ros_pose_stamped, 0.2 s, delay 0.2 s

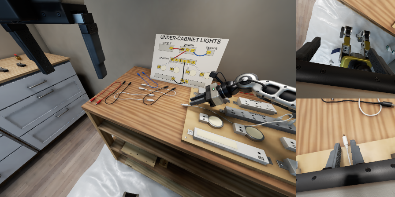R 526 -160 54, 18 70 -70, 97 -25 -1, 23. L 285 188 314, 0 0 -100, 0 -100 0, 110. Base. Head 8 41. Camera 123 12 398, 75 11 -66, 15 -99 0
right_pose: {position: {x: 0.5261, y: -0.1597, z: 0.0539}, orientation: {x: -0.729, y: -0.563, z: -0.306, w: 0.241}}
right_gripper: {position: 0.0229}
left_pose: {position: {x: 0.2851, y: 0.1877, z: 0.3139}, orientation: {x: 1.000, y: 0.001, z: 0.001, w: 0.000}}
left_gripper: {position: 0.1100}
base: {forward: 0.0000, left: 0.0000, turn_left: 0.000}
head: {pan: 0.148, tilt: 0.717}

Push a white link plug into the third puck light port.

right_pose: {position: {x: 0.5262, y: -0.1374, z: 0.0337}, orientation: {x: -0.757, y: -0.512, z: -0.334, w: 0.230}}
base: {forward: -0.0001, left: 0.0000, turn_left: 0.000}
